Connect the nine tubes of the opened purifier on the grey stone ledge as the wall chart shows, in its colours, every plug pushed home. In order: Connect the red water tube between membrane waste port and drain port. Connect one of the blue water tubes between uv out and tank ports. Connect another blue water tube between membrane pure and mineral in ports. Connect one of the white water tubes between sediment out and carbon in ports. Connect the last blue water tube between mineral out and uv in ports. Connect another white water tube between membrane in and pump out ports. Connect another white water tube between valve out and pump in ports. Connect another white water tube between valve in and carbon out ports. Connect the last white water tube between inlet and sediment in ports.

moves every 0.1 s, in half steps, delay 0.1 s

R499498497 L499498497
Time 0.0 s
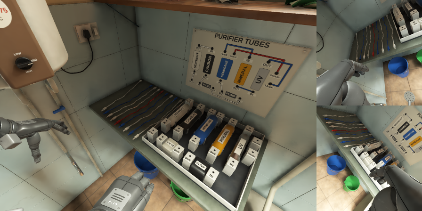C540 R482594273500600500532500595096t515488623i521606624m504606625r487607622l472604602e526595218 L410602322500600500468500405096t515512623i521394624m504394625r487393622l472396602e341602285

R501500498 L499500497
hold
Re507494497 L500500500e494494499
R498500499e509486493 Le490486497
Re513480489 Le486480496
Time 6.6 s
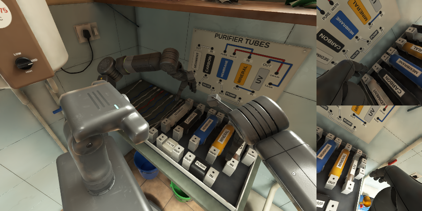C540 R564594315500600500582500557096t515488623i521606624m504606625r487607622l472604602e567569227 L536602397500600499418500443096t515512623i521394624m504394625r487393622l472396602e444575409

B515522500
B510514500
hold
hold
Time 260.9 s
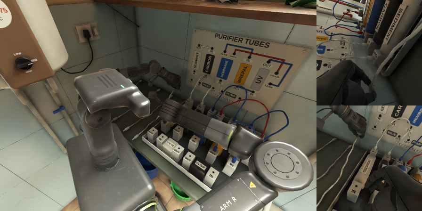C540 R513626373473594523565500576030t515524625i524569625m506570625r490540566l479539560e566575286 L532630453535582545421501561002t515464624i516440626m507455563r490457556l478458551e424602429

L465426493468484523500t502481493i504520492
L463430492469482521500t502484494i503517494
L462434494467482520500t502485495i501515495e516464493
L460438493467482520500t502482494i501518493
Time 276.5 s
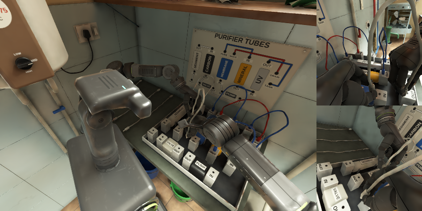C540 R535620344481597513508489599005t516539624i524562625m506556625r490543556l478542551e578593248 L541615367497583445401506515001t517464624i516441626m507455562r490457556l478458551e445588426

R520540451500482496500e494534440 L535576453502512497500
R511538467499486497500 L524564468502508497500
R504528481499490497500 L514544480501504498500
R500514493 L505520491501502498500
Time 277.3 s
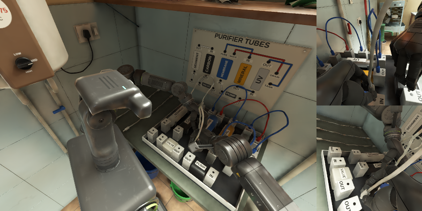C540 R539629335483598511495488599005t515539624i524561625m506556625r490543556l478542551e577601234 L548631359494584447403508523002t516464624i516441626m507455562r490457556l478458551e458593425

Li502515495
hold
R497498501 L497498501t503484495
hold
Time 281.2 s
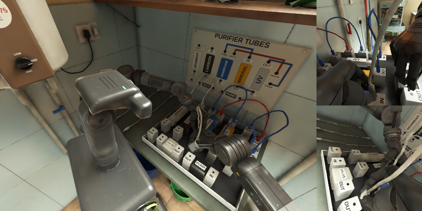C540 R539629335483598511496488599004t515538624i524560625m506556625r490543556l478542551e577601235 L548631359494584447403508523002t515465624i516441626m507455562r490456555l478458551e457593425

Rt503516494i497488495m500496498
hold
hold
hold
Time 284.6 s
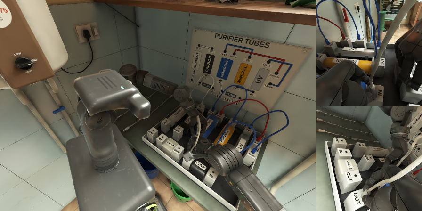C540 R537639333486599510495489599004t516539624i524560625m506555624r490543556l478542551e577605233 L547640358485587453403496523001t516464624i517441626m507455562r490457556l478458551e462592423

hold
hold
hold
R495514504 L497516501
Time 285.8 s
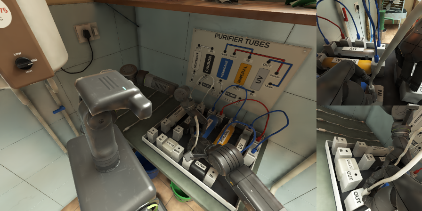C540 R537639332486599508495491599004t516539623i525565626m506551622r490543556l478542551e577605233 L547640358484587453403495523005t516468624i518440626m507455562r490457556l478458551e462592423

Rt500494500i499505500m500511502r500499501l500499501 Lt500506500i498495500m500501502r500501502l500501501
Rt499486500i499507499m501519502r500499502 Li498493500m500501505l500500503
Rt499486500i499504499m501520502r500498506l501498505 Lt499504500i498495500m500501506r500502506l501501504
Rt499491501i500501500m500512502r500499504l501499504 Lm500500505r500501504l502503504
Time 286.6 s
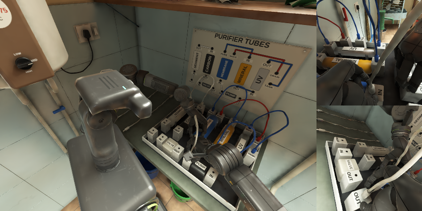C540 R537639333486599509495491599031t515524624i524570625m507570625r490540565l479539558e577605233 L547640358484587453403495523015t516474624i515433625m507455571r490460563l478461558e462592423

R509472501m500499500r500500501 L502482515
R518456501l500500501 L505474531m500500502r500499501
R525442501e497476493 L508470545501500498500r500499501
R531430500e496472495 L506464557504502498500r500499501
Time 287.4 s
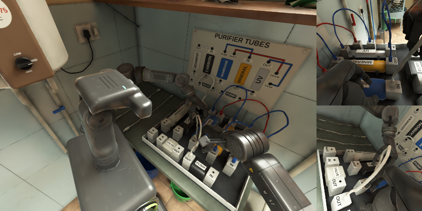C540 R546618332485598509497491600030t515524624i524569626m507569625r490540566l479539560e576598232 L549629375487591460403497525014t516474624i515433625m506457574r490460566l478461560e458591424

R505384475499512506500e490454501 L473472589529512482500e454492507
R499378478499514506500e488446509 L470480594529512482500e453496509
R494380487499514506500e488442521 L467492594531512483500
R487386506499512506500e489438538 L467498594531512483500
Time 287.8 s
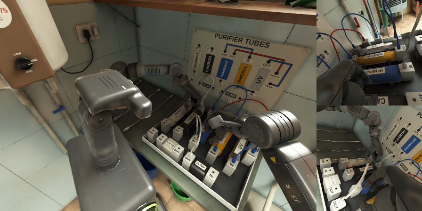C540 R547596328482598510505491599030t515524624i524569626m507569625r490540566l479539560e574589232 L544624393495598479406503533014t515474624i515433625m506457574r490460566l478461560e450589426

R480394525498512508500e489434554 L467502594531512483500
R471416553498514508500 L464506595531512483500
R463442573499514506500 L464508595531512483500
R457478591499514506500 L465512593531512483500
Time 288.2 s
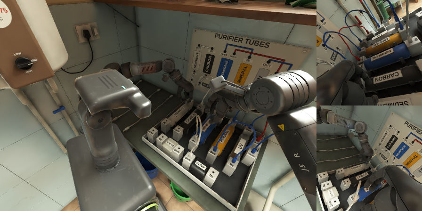C540 R543578334478597510514493599030t515524624i524569626m507569625r490540566l479539560e572578241 L538625412505600499409505541014t515474624i515433625m506457574r490460566l478461560e440591428

R455506599499514506500 L466516592531512483500
R457536600499514506500e489476577 L466520592531512483500
R456552597499514506500e489484573 L467520590532512482500
R458568589500514507500e490494567 L467524590532512482500
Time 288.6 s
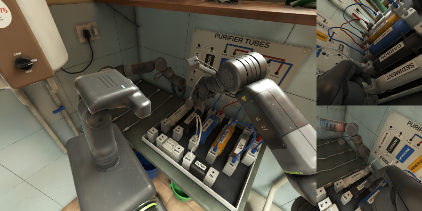C540 R535580353475596511523495597030t515524624i524569626m507569625r490540566l479539560e570571257 L533629431517597517413506549014t515474624i515433625m506457574r490460566l478461560e431597429

R460576583500514507500 L468528588532512482500e457524498
R463586573501514505500 L471534588531512483500e462522498
R463592569501514505500 L475534585531512483500
R465600558500514507500 L479542583531512483500
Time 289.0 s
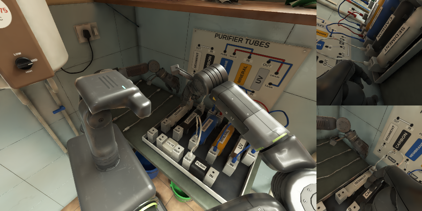C540 R527595370472595512532497595030t515524624i524569626m507569625r490540566l479539560e568570270 L527634449530589535418505557014t515474624i515433625m506457574r490460566l478461560e422601429

R465602551500514507500 L481548582531512483500
R468600542500514507500 L486554573530510485500
R472592532500512504500 L491552562527510486500
R479572520500510504500 L495542544521508489500
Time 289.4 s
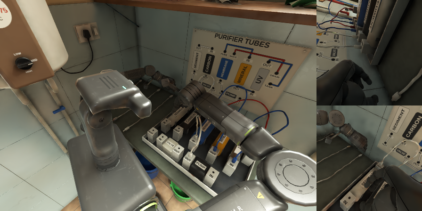C540 R521614380469594515540499591030t515524624i524569626m507569625r490540566l479539560e567574281 L525644465542577548423502564014t515474624i515433625m506457574r490460566l478461560e418607428

R486548512 L498530527514506492500
R492522505 L500514512508502495500
hold
hold
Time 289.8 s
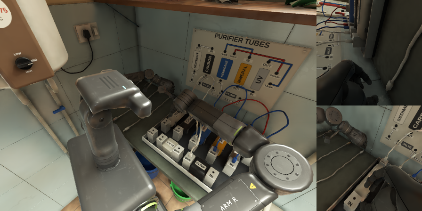C540 R518623383468593515543500590030t515524624i524569626m507569625r490540566l479539560e567577286 L525649471547571553425500566014t515474624i515433625m506457574r490460566l478461560e417611428

R500498496
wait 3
R500498496 L503494495
R501498494
hold
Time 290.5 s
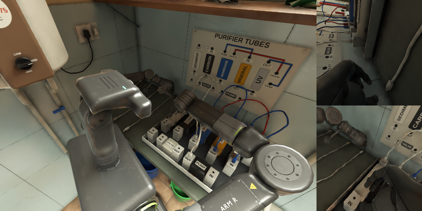C540 R518623383468593515543500590030t515524624i524569626m507569625r490540566l479539560e567577286 L525649470547571553425500566014t515474624i515433625m506457574r490460566l478461560e417611428

hold
hold
L499508495505502496500
L499522495511502490500
L499542495518504485500
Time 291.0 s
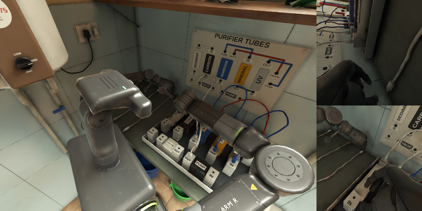C540 R518623382468593515543500590030t515524624i524569626m507569625r490540566l479539560e567578285 L525649470547570553425500566014t515474624i515433625m506457574r490460566l478461560e417611428

L498552496521504480500
L496554495519502484500
L495546497514502488500
L498532496
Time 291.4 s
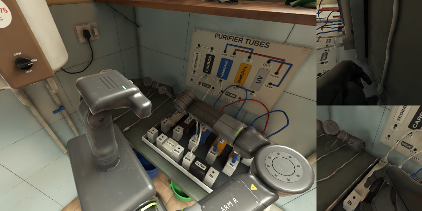C540 R518623382468593515543500590030t515524624i524569626m507569625r490540566l479539560e567578285 L525658470555558560427500568014t515474624i515433625m506457574r490460566l478461560e413616427

L499520497504500498500
hold
hold
L499500497
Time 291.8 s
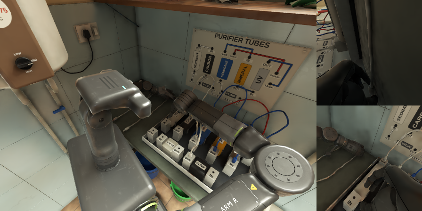C540 R518623382468593515543500590030t515524624i524569626m507569625r490540566l479539560e567578285 L525663470557554562427500568014t515474624i515433625m506457574r490460566l478461560e412618427

Lt501497500i500502500
Lt500495500i500504500
hold
Lt501495500i501505500
Lt501495500i501506500
Lt501495500i501506500
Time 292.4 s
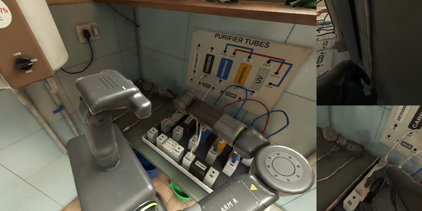C540 R519623382468593515543500590030t515524624i524569626m507569625r490540566l479539560e567578286 L525663470557554561427500568008t514469625i515435626m506457574r490460566l478461560e412618427

Lt501495500i501507500
Lt500495500i501508500
Lt501498500i501505499
Lt501493497i502510496m500500499r500500499l501500499
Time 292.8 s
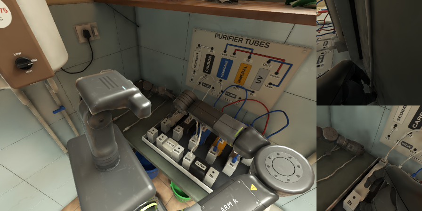C540 R518623382468593515543500590030t515524624i524569626m507569625r490540566l479539560e567578286 L525662470557554561427500568003t515465625i515438627m506457574r490460566l478461560e412618427

Lt502486495i503516494m500500497r500500497l501500497
Lt502483493i503519493
L498498499m500500497r500500497
L497488498m500500497r500500497l501500497e500490500
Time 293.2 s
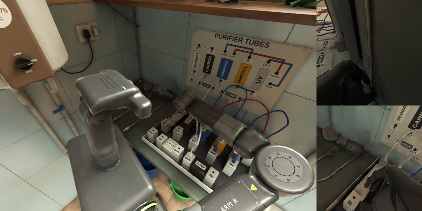C540 R519623382468593515543500590030t515524624i524569626m507569625r490540566l479539560e567578286 L525662470557554561427500568001t515464624i515439626m507456571r490460563l479461557e412618427

L497480498m500500497e500488500
L498478496t501487496i503516495m500500497r500500497e494488499
Lt501491498i502510497m500500497r500500497l500500498e500498500
Lt500493498i501509497m500500497l500500498
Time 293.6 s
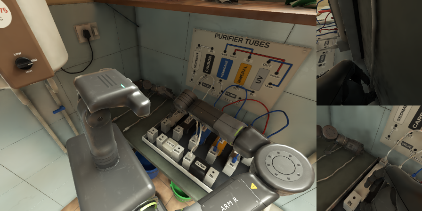C540 R518623382468593515543500590030t515524624i524569626m507569625r490540566l479539560e567577285 L525660470557554561427500568001t515464624i515440626m507456568r491460560l479461555e412616427

Lt501492498m500500497r499499498l500499498
Li501508497m500499498
L499492497t501487496i502512496r499498499
L499486497497500501500t501484495i502514495m500499499l500499499
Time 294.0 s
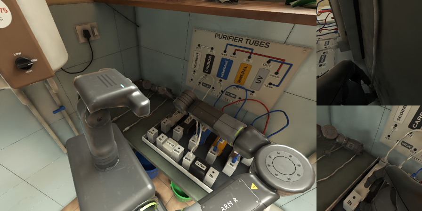C540 R518623382468593515543500590030t515524624i524569626m507569625r490540566l479539560e567577285 L525660470557555561427500568002t515465625i516440626m507456565r490459558l479460552e412616427

L499474495495498504500
L499464495491496507500i502515495m500500499r500499499
L497450493489496510500r500499499l500499499
L495442492486494512500
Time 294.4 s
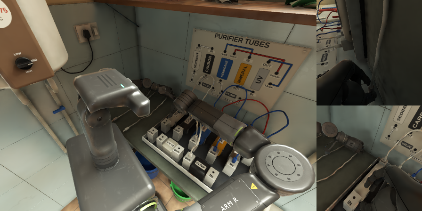C540 R518623382468593515543500590030t515524624i524569626m507569625r490540566l479539560e567577285 L524657470555557561426500567002t515464624i516440626m507455564r490458557l478459552e412615427

R499498497 L495430492482492515500
L492424493478490517500e516468505
L491416492476488521500e520462505
L487408490473486521500e523460504
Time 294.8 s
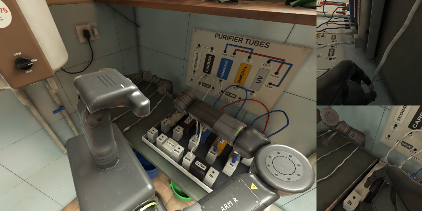C540 R518623382468593515543500590030t515524624i524569626m507569625r490540566l479539560e567577285 L523646469547569556423501564002t515464624i515440626m507455563r490457556l478458551e413610427

L487408487471486522500t502484494i503516494m500500499e534462506
L486410489468484523500t502485495i503515495e538462502
L485416486468484523500t502484494i503516494e541456501
L483420485467484520500
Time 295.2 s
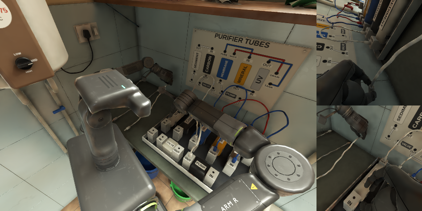C540 R518623382468593515543500590030t515524624i524569626m507569625r490540566l479539560e567577285 L520630467532584545418501557002t515464624i516440626m507455563r490457556l478458551e419603428

L480424486467484520500t502485495i502515495
L479428485468482518500
L477428484468482518500
L475432483466482517500
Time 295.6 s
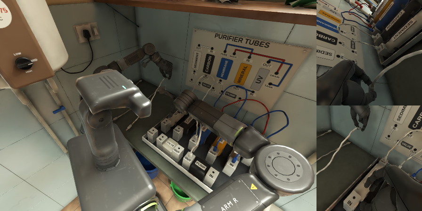C540 R518623382468593515543500590030t515524624i524569626m507569625r490540566l479539560e567577285 L516616464516595528412501547002t515464624i516440626m507455562r490457556l478458551e426595428

L475434480466482514500
L473438479466480514500
L469438477467480513500
L467442478467480513500
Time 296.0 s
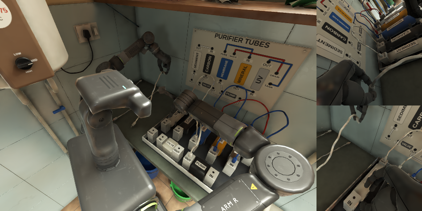C540 R518623382468593515543500590030t515524624i524569626m507569625r490540566l479539560e567577286 L511604460504600507407502536002t515464624i516440626m507455562r490457556l478458551e432589427

L466444475466478510500
L464446474466478510500e501474491
L463446473465478507500
L459448471466476506500
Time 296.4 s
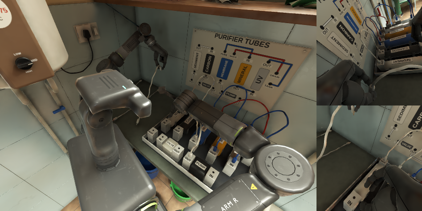C540 R518623382468593515543500590030t515524624i524569626m507569625r490540566l479539560e567577285 L503593455497598482402501520002t515464624i516440626m507455562r490457556l478458551e433583425

L457452467466476506500
L455452466467476504500
L453452462468474502500
L451452457472472500500
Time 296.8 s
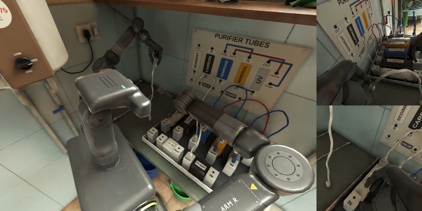C540 R518623382468593515543500590030t515524624i524569626m507569625r490540566l479539560e567577286 L496585449499593463400501506002t515464624i516440626m507455562r490457556l478458551e429583425

L451456454475472499500
L452462455478472498500
L456466457480474498500
L461470460484478500500
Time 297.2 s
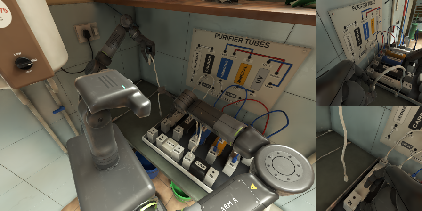C540 R518623382468593515543500590030t515524624i524569626m507569625r490540566l479539560e567577285 L487576441507586449401501487002t515464624i516440626m507455562r490457556l478458551e417586424

L468474464488482500500t503484494i502517494
L475480468491484499500t503486495i502515495e465510493
L480484474494488499500e468510490
L484488481497492498500i502515495
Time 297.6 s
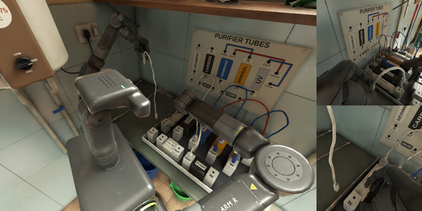C540 R518623382468593515543500590030t515524624i524569626m507569625r490540566l479539560e567577285 L481572434515581443403500474002t516464624i516440626m507455562r490457556l478458551e409589423

L491492488500494500500
hold
L500498496
hold
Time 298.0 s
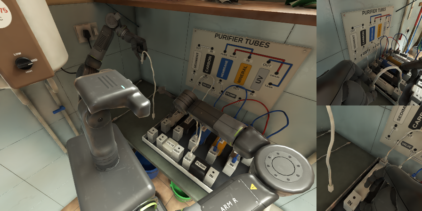C540 R518623382468593515543500590030t515524624i524569626m507569625r490540566l479539560e567577285 L479570432518580443405500470002t517464624i516440626m507455562r490457556l478458551e406590422

hold
hold
Lt500486495
hold
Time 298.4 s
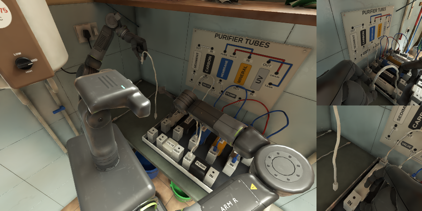C540 R518623382468593515543500590030t515524624i524569626m507569625r490540566l479539560e567577285 L479571432518580443405500470001t517464624i515440626m507455562r490457556l478458551e406590422

hold
hold
hold
hold
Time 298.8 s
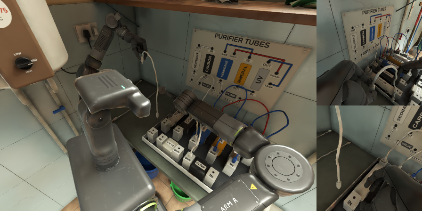C540 R518623382468593515543500590030t515524624i524569626m507569625r490540566l479539560e567577285 L479571432518580443405500470001t517464624i515440626m507455562r490457556l478458551e406590422

hold
hold
hold
hold
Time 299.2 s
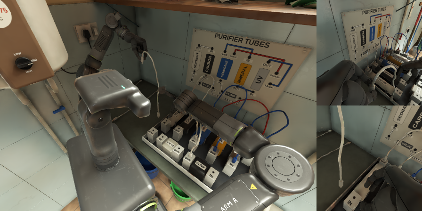C540 R518623382468593515543500590030t515524624i524569626m507569625r490540566l479539560e567577285 L479571432518580443405500470001t517464624i515439626m507455562r490457556l478458551e406590422

Lt499486495
hold
hold
hold
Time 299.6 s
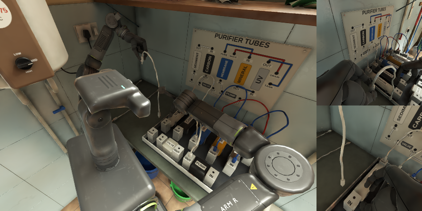C540 R518623382468593515543500590030t515524624i524569626m507569625r490540566l479539560e567577285 L479571432518580443405500470001t516464624i515439626m507455562r490457556l478458551e406590422

hold
hold
hold
hold
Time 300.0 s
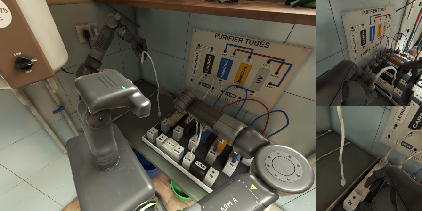C540 R518623382468593515543500590030t515524624i524569626m507569625r490540566l479539560e567577285 L479571432518580443405500470001t516464624i515439626m507455562r490457556l478458551e406590422

hold
hold
hold
hold
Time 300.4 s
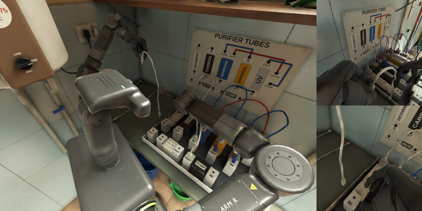C540 R518623382468593515543500590030t515524624i524569626m507569625r490540566l479539560e567577285 L479571432518580443405500470001t515464624i515439626m507455562r490457556l478458551e406590422

hold
hold
hold
hold
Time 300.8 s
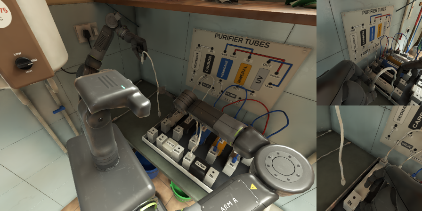C540 R518623382468593515543500590030t515524624i524569626m507569625r490540566l479539560e567577285 L479571432518580443405500470001t515464624i515439626m507455562r490457556l478458551e406590422

hold
hold
hold
hold
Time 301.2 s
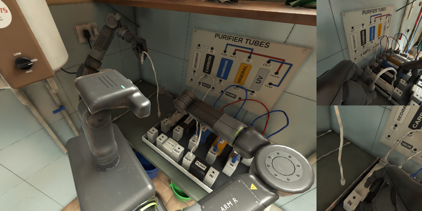C540 R518623382468593515543500590030t515524624i524569626m507569625r490540566l479539560e567577285 L479571432518580443405500470001t515464624i515439626m507455562r490457556l478458551e406590422

hold
hold
hold
hold
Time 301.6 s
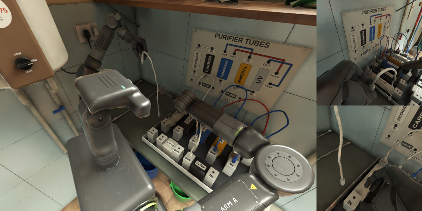C540 R518623382468593515543500590030t515524624i524569626m507569625r490540566l479539560e567577285 L479571432518580443405500470001t515464624i515439626m507455562r490457556l478458551e406590422

hold
hold
hold
hold
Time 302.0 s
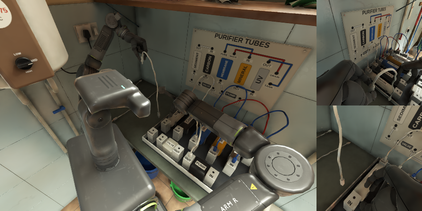C540 R518623382468593515543500590030t515524624i524569626m507569625r490540566l479539560e567577285 L479571432518580443405500470001t515464624i515439626m507455562r490457556l478458551e406590422

Li503516494
hold
hold
hold
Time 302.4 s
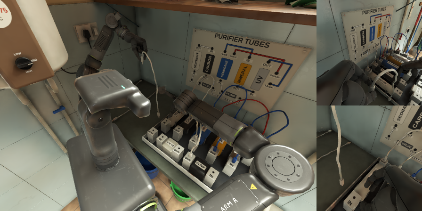C540 R518623382468593515543500590030t515524624i524569626m507569625r490540566l479539560e567577285 L479571432518580443405500470001t515464624i516440626m507455562r490457556l478458551e406590422

hold
hold
hold
hold
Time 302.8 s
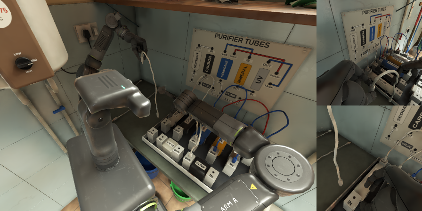C540 R518623382468593515543500590030t515524624i524569626m507569625r490540566l479539560e567577285 L479571432518580443405500470001t515464624i516440626m507455562r490457556l478458551e406590422

hold
hold
hold
hold
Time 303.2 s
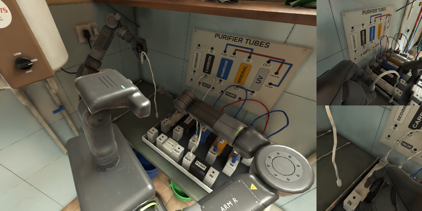C540 R518623382468593515543500590030t515524624i524569626m507569625r490540566l479539560e567577285 L479571432518580443405500470001t515464624i516440626m507455562r490457556l478458551e406590422

hold
hold
hold
hold
